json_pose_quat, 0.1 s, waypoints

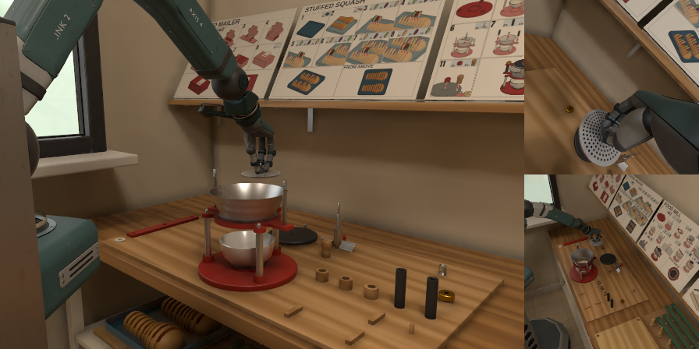R 579 -314 205, 7 -4 -100, 84 -54 8, 5, tips 15 36 124, 25 56 125, 6 56 125. Base. Camera -472 -366 382, 98 4 -18, 4 -100 0
{"arm": {"position": [0.579, -0.314, 0.205], "rotation": [0.034, 0.877, 0.479, 0.019], "gripper": 0.005, "thumb": [0.015, 0.036, 0.124], "index": [0.025, 0.056, 0.125], "middle": [0.006, 0.056, 0.125]}, "base": [0.000, 0.000, 0.000]}

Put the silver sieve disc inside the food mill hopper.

{"arm": {"position": [0.471, -0.313, 0.228], "rotation": [0.034, 0.902, 0.430, 0.015], "gripper": 0.000, "thumb": [0.016, 0.048, 0.120], "index": [0.022, 0.050, 0.123], "middle": [0.006, 0.051, 0.123]}}
